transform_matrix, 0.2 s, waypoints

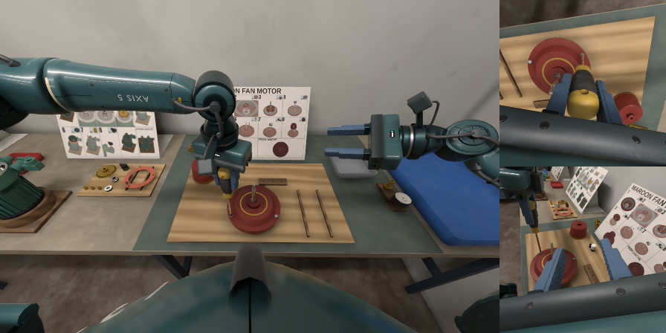R 443 -191 1091, 38 88 -28, 90 -29 32, 50. L 386 56 1013, 0 1 -100, 36 93 1, 32. Base. Head 0 45. Camera 110 0 1337, 71 0 -70, 0 -100 0
right matrix: -0.195 0.903 0.383 0.443 0.376 -0.291 0.879 -0.191 0.906 0.316 -0.283 1.091; gripper: 0.050
left matrix: -0.934 0.357 0.002 0.386 0.357 0.934 0.006 0.056 0.001 0.007 -1.000 1.013; gripper: 0.032
base: 0.000 0.000 0.000
head: 0.001 0.779

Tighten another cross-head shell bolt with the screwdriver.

right matrix: -0.195 0.903 0.383 0.443 0.376 -0.292 0.879 -0.190 0.906 0.315 -0.283 1.091
left matrix: -0.835 0.551 -0.006 0.386 0.551 0.835 0.007 0.057 0.008 0.003 -1.000 1.015; gripper: 0.018
